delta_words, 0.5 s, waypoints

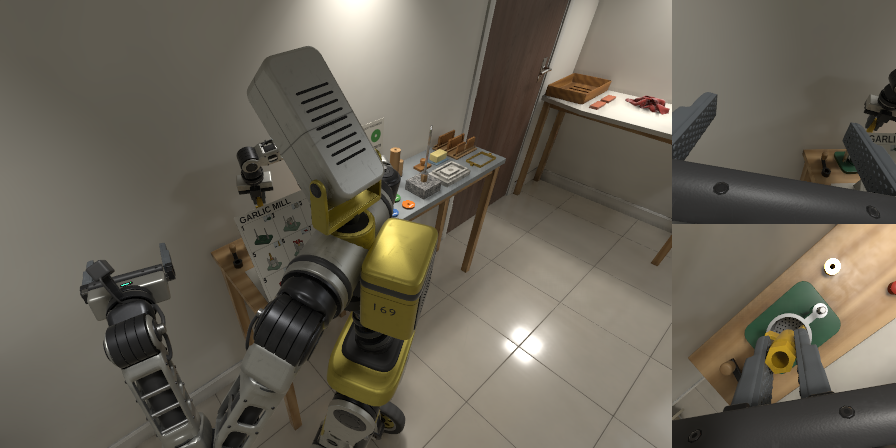R -290 706 1013, -6 94 34, 98 0 19, 19. L -404 460 477, -47 7 88, 88 8 46, 110. Base. Camera 898, -2 63 78, 100 3 0

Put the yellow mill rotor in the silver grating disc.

R down 62 close 19 B500500500
